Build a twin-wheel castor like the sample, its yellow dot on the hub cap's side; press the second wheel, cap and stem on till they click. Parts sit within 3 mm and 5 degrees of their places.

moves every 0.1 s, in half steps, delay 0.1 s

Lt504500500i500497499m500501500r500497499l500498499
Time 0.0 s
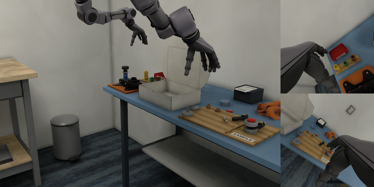C517 R558559519500600500581500559096t515488623i526605624m505606625r484606622l460602603e495476444 L501562734500600500419500441096t515512623i526395624m505394625r484394622l460398603e432512656

Lt522486500i501486493m500517500r498480492l498490493
Lt528472499i501489494m500525500r498476489l498492494
Lt526458498i501490495m500519503r498477487l498493494
Lt520451490i501490494m500524495r498480483l498493494
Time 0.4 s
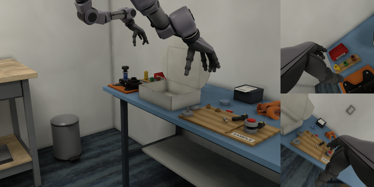C517 R558559519500600500581500559096t515488623i526605624m505606625r484606622l460602603e495476444 L501562734500600500419500441078t539493624i527387621m505413626r482373613l459391599e432512656

Lt510448478i501490494m500523493r498485486
Lt497449466i501490494m500523493l498493494
Lt492462467i501491493m500521489l499494493
Lt494478477i501491493m500519487l499494493
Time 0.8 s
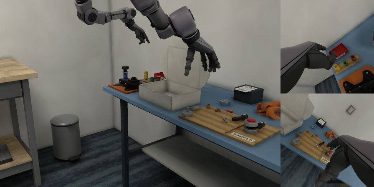C517 R558559519500600500581500559096t515488623i526605624m505606625r484606622l460602603e495476444 L501562734500600500419500441006t551430598i528377616m505440620r480356598l457384592e432512656

Lt499491488i501491493m500518486l499494493
Lt503496494i501491493m500515485l499495493
Lt504497495i501491493m500513484
Lt504498495i501492492m500511483
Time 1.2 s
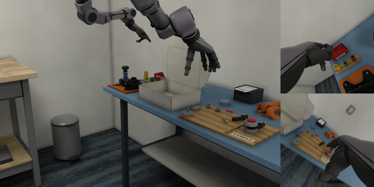C517 R558559519500600500581500559096t515488623i526605624m505606625r484606622l460602603e495476444 L501562734500600500419500441000t549415580i529368609m505463601r480355597l456379587e432512656

Lt503498495i501492492m500508484
Lt503497494i501492491m500504487
Rr501490501l500498501 Lt502497494i501493491m500500490
Rr504458494l505476507 Lt502497494m500498492
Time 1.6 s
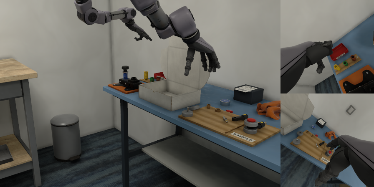C517 R558559519500600500581500559096t515488623i526605624m505606625r484606622l460602603e495476444 L501562734500600500419500441000t553412573i530360601m505472581r480355597l456379587e432512656

Rr505437467l511447495 Lt501498496i501496495m500497494
Rr504448447l512439467 Lm500496494
Rr501477457l507461453 Lm500496494
Rr500496478l502489465 Lm500496495
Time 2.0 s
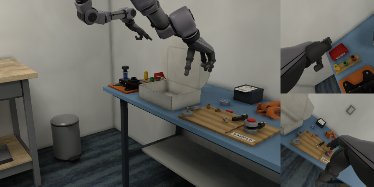C517 R558559519500600500581500559096t515488623i526605624m505606625r489540581l473540587e495476444 L501562734500600500419500441000t555409568i530358599m505468573r480355597l456379587e432512656

Rr500499493l499502485 Lm500495495
Rr500500495l500501494 Lm500495495
Lm500495496 B505499505
Rr500501498 B518497518
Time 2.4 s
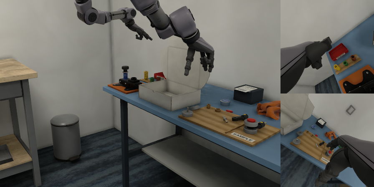C517 R558559519500600500581500559096t515488623i526605624m505606625r489540567l473538561e495476444 L501562734500600500419500441000t555409568i530358599m505462566r480355597l456379587e432512656

Lm500499499 B534495533
B546493545
B549492548
B544493542
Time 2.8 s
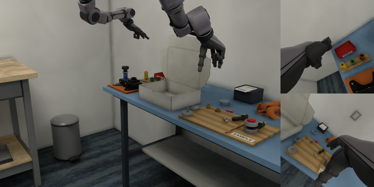C517 R576559539500600500574500567096t515488623i526605624m505606625r489540566l473537560e516476455 L496561746500600500426500433000t555409568i530358598m505460564r480355597l456379587e435512661

B533495532
B516498516
hold
hold
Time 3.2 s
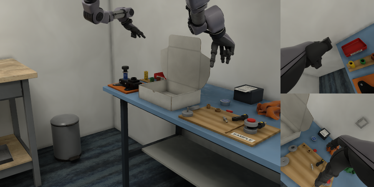C517 R588559555500600500568500573096t515488623i526605624m505606625r489540566l473537560e539476470 L492561756500600500432500427000t555409568i530358598m505460564r480355597l456379587e438512666

hold
hold
hold
hold
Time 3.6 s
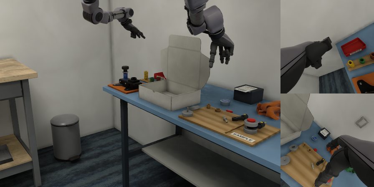C517 R587559554500600500569500573096t515488623i526605624m505606625r489540566l473537560e538476469 L492562755500600500431500427000t555409568i530357598m505460564r480355597l456379587e438512666

hold
R500502500 L500502500
R500514500e500514500 L500514500e500514500
R500530500e502530499 L500530500e500532500
R500544500e494550501 L500544500e500542500
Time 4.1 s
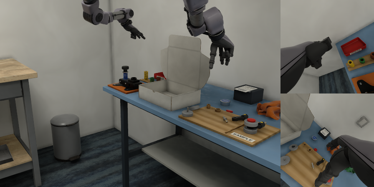C517 R587561554500600500569500573096t515488623i526605624m505606625r489540566l473537560e538478469 L492564755500600500431500427000t555409568i530357598m505460564r480355597l456379586e438512666

R500554500e481566506 L500552500e502544499
R498550501e486558503 L500548500e502542499
R498542501e497546502 L500544500e500542500
R502538499e504538500 L500540500e500540500
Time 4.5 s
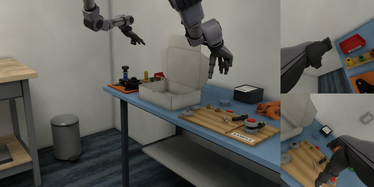C517 R587572554500600500569500573096t515488623i526605624m505606625r489540566l473537560e535490470 L492574755500600500431500427000t555409568i530357598m505460564r480355597l456378586e438522666

R500534500e511530496 L500536500e498540501
R500520500e524510494 L500520500e497534502
Re518500495
hold
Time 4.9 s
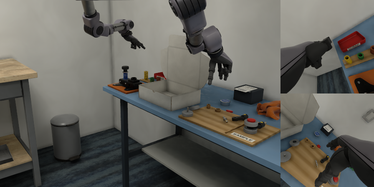C517 R587578554500600500569500573096t515488623i526605624m505606625r489540566l473537560e538495469 L492581755500600500431500427000t555409568i530357598m505460564r480355597l456378586e438530666

hold
R500502500
hold
R492510507500496500500t500503501i500497501m500497500
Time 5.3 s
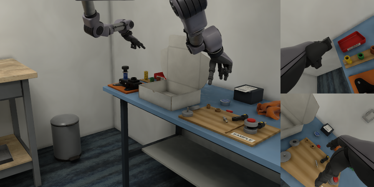C517 R587578554500600500569500573096t515488623i526605624m505606625r489540566l473537560e538495469 L492580755500600500431500427000t555409568i530357598m505460564r480355597l456378586e438530666

R478526519500486500500t500507501i499493501m500493500
R461544533500474500500t500510501i499490501m500490500
R450558546500466500500t500511501i499490500m500489500
R442566553500462500500t500510500i499491500m500489500 Ll500499499
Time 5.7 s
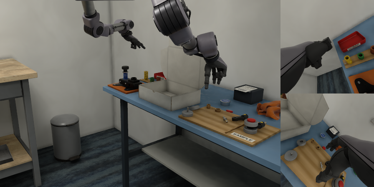C517 R581585559500600500558500581086t515496624i525596626m505598625r489540566l473537560e527507474 L492580755500600500431500427000t555409568i530357598m505460564r480355597l456378586e438530666

R440568556500460500500t500505500i500499500m500499500
R441568554500460500500t500514500i500494500m500493499r500500498l500500499
R442566553500460500500t500501500i500500499m500498500r500500499 Ll500501500
R447564548500464500500t500502500i500497500m500495500r500500501
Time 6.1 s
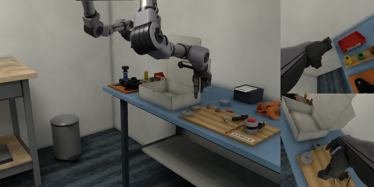C517 R569600571500600500533500594067t515508625i524589626m505590625r489540565l473537559e509526491 L492580755500600500431500427000t555409568i530357598m505460564r480355597l456377585e438530666

R460558538500470500500t500506499i500497500m500496500r500500501
R474550523500480500500t501526496i499487500m500487498r500500498l500500498
R489538509500490500500t500501500i500499500m500499500r500500499l500500501
R497526502t500491501i500502500r500500501l500500501
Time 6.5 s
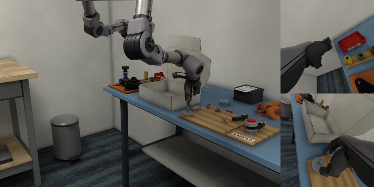C517 R561611578500600500515500599044t515522623i524582625m505581624r489540565l473537558e502533504 L492580755500600500431500427000t555409568i530357598m505460564r480355597l456378585e438530666

hold
Rt500493500r500500501
hold
hold
hold
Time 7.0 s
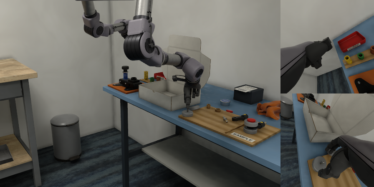C517 R560614578500600500514500599063t515508625i524586626m505586625r489540566l473537559e502534506 L492580755500600500431500427000t555409568i530357597m505460564r480355597l456378585e438530666

R500518500
R502536499
R500538500
R500534500
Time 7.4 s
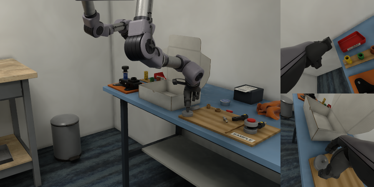C517 R561618578500600500514500599064t515508624i524586626m505586625r489540566l473537559e503535508 L492580755500600500431500427000t555409568i530357597m505460564r480355597l456378585e438530666

R500530500
R500526500
R500516500
hold
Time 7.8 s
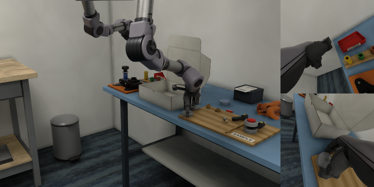C517 R561625578500600500514500599064t515508624i524586626m505586625r489540566l473537559e504537510 L492580755500600500431500427000t555409568i530357597m505460564r480355597l456378585e438530666

hold
hold
R500500500498502501500t500504500i500497500m500497500
Rt500505500i500496500m500495500
Rt500505500i500496500
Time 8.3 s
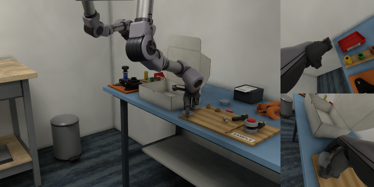C517 R561625578499600500515500599061t515509624i524585626m505585625r489540566l473537559e504537511 L492580755500600500431500427000t555409568i530357597m505460564r480355597l456378585e438530666

Rt500505500i500496500m500495500
Rt500504500i500495500m500495500
Rt500504500i500495500m500495500
Rt500504500i500495500m500495500
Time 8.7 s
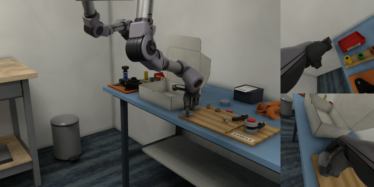C517 R561625578499600500515501599050t515514624i523579626m505579625r489540566l473537559e504537511 L492580755500600500431500427000t555409568i530357597m505460564r480355597l456378585e438530666

R502496499t500499500i500495500m500501500
R503478496t500504500i500498500m500498500
R511462491t501515498i500494499m500494498r500500497l500500498
R534466474t502526495i499490498m500489497
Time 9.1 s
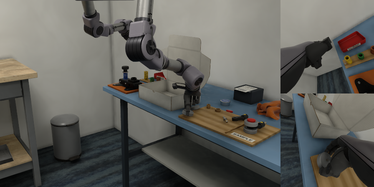C517 R561622578500600500515500599048t515514625i523577626m505577625r489540566l473537559e504536510 L492580755500600500431500427000t555409568i530357597m505460564r480355597l456378585e438530666

R557478459t502526494i499488498m500488497r500500497l500500497
R557502459t502527493i499486497m500486496r500500497
R543522470t502526494r500500497l500500498
R522532486r500500497l500500498
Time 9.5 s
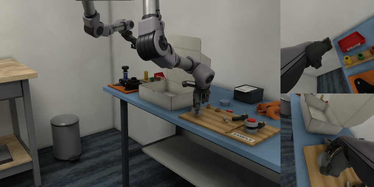C517 R571619570499600499515501599044t515517624i523576625m505577625r489540562l473537556e513533502 L492581755500600500431500427000t555409568i530357597m505460564r480355597l456378585e438530666

R508532493r500500497l500500498
R502520499
Rr500501497l500501498
hold
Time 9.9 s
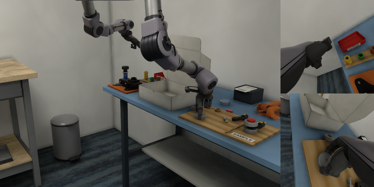C517 R574624569500600500515500599044t515516624i523575625m505576624r489540559l473538554e517534503 L492580755500600500431500427000t555409568i530357597m505460564r480355597l456378585e438530666

hold
R500500500500500500500m500488498r500501499l500501498
hold
hold
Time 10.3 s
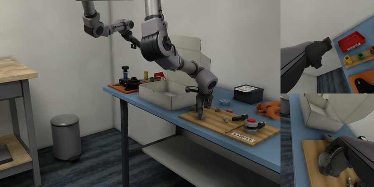C517 R574624569500600500515500599044t515516624i523575625m505576624r488542557l473539552e517534503 L492581755500600500431500427000t555409568i530357597m505460564r480355597l456378585e438530666

hold
R500500500500500500500
hold
hold
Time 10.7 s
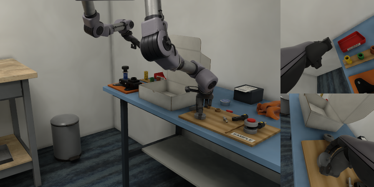C517 R574624569500600500515499599044t515516624i523575625m505576625r488542556l472539551e517534503 L492580755500600500431500427000t555409568i530357597m505460564r480355597l456378585e438530666

hold
hold
R500500500
hold
hold
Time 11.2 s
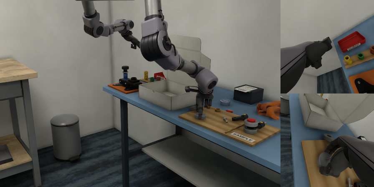C517 R574623569500600500515500599044t515516624i523575625m505576625r488542556l472539551e517534503 L492580755500600500431500427000t555409568i530357597m505460564r480355597l456378585e438530666

hold
R497506499t501517497i499492499m500492499r500501500l500501500
R495508498498500501500t500503500i500499500m500499500r500501500l500501500
R495508498t500499500i500501500m500501500r500499500l500499500
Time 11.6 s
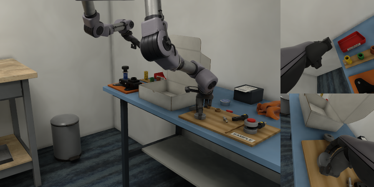C517 R574624569500600500515500599045t515516624i523576625m505576625r488542556l472540551e517534503 L492580755500600500431500427000t555409568i530357597m505460564r480355597l456378585e438530666

Rr500499500l500499500
R497504499500498500500t500499500i500501500
R499498498i500501500m500501500
R502480499t501497500i500504500m500504500
